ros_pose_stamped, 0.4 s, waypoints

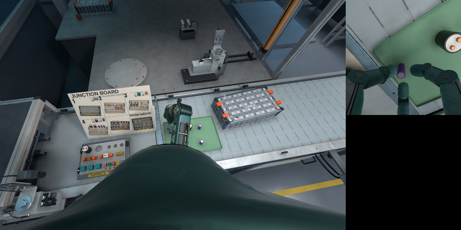R 473 -34 87, -1 1 -100, -84 -54 0, 27, tips 0 -21 153, 19 11 152, -19 11 153. Base. Camera 96 -5 855, 50 -4 -87, -8 -100 0
pose: {position: {x: 0.4732, y: -0.0336, z: 0.0868}, orientation: {x: -0.877, y: 0.481, z: 0.007, w: 0.002}}
gripper: {position: 0.0266}
thumb: {thumb_x: 0.0000, thumb_y: -0.0213, thumb_z: 0.1528}
index: {index_x: 0.0186, index_y: 0.0108, index_z: 0.1525}
middle: {middle_x: -0.0190, middle_y: 0.0110, middle_z: 0.1525}
base: {forward: 0.0000, left: 0.0000, turn_left: 0.000}

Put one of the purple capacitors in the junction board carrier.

pose: {position: {x: 0.4741, y: -0.1358, z: 0.0857}, orientation: {x: -0.824, y: 0.567, z: 0.005, w: -0.002}}
gripper: {position: 0.0265}
index: {index_x: 0.0189, index_y: 0.0105, index_z: 0.1525}
middle: {middle_x: -0.0188, middle_y: 0.0110, middle_z: 0.1525}
